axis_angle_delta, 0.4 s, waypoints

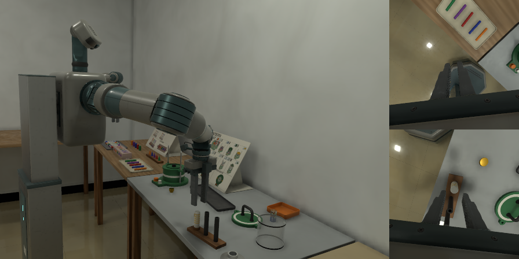R 346 -475 890, 0 0 -100, 99 10 0, 39. L 392 435 1077, 0 0 -100, 67 -74 0, 16. Base. Camera -354 -1345 1348, 60 78 -16, 80 -60 4

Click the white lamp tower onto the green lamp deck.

right position: 0.0 0.6 -6.3; rotation: -0.07 -0.99 -0.11 0.1
left position: 0.0 0.0 0.0
base: 0.0 0.0 0.0
